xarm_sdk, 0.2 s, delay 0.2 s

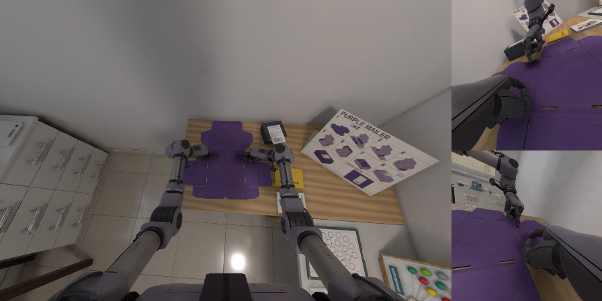R 477 -128 11, -17 41 -90, 60 77 24, 0, tips 33 78 95, 27 117 118, 5 40 64, -11 37 59, -27 36 54. L 494 116 0, -12 -18 -98, -47 88 -10, 0, tips 33 -78 95, 27 -113 120, 5 -41 64, -11 -38 59, -27 -36 54. Base. Head 0 69. Camera 216 0 856, 36 0 -93, 0 -100 0
right.set_servo_cartesian([476.7, -128.3, 11.0, 165.1, -21.9, 147.8])
right.set_gripper_position(0)
right.move_thumb(32.5, 77.9, 94.8)
right.move_index(27.1, 116.5, 118.3)
right.move_middle(5.0, 40.0, 63.7)
right.move_ring(-11.2, 37.2, 58.7)
right.move_little(-26.8, 36.1, 54.5)
left.set_servo_cartesian([494.0, 115.6, -0.1, -174.2, -10.8, -152.8])
left.set_gripper_position(0)
left.move_thumb(32.7, -77.7, 94.6)
left.move_index(26.8, -113.1, 119.8)
left.move_middle(5.0, -40.5, 64.1)
left.move_ring(-11.3, -37.8, 58.7)
left.move_little(-26.8, -36.1, 54.5)
base.move(0.0, 0.0, 0.0)
head.move(0.1, 68.8)

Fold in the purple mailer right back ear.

right.set_servo_cartesian([475.7, -122.3, -2.6, 166.9, -20.8, 147.1])
right.move_thumb(32.7, 78.4, 95.0)
right.move_index(27.0, 110.0, 121.1)
right.move_middle(5.0, 40.0, 63.6)
right.move_ring(-11.0, 37.0, 58.5)
right.move_little(-26.6, 36.2, 54.4)
left.set_servo_cartesian([489.5, 120.4, 6.2, -176.6, -10.9, -152.2])
left.set_gripper_position(4)
left.move_thumb(32.7, -78.1, 95.0)
left.move_index(25.8, -101.2, 124.0)
left.move_middle(5.0, -40.5, 64.0)
left.move_ring(-11.0, -37.8, 58.2)
left.move_little(-26.6, -36.2, 54.4)
base.move(0.1, -0.1, 0.0)
head.move(0.0, 68.8)
